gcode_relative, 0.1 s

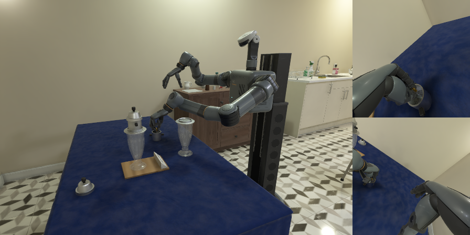R 518 -219 1051, 0 0 -100, 100 0 0, 96, tips 17 -13 122, 29 106 124, 6 107 125, -18 107 121. L 666 15 824, 7 -3 -100, -100 0 -7, 0, tips 16 -40 124, 24 -56 125, 6 -56 124, -14 -43 56. Base. Camera 759 1175 1232, -18 -94 -28, -98 19 -1

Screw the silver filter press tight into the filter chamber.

T2 G91 G1 X-0.4 Y0.7 Z0.0 A-0.1 B0.1 C-10.9 S0.0
